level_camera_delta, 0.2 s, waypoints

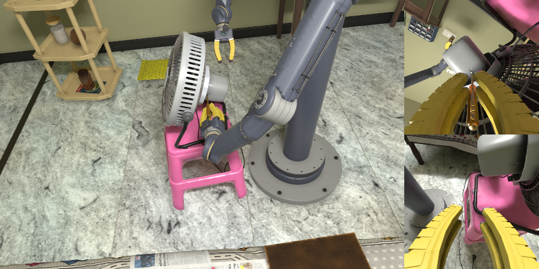R 28 931 1313, 1 64 -77, -100 0 -2, 35. L -52 928 973, -4 3 100, -79 61 -5, 10. Camera 1589, -7 74 66, 100 10 0

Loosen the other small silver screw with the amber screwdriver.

R500500500500500500499 L504494500501500443490
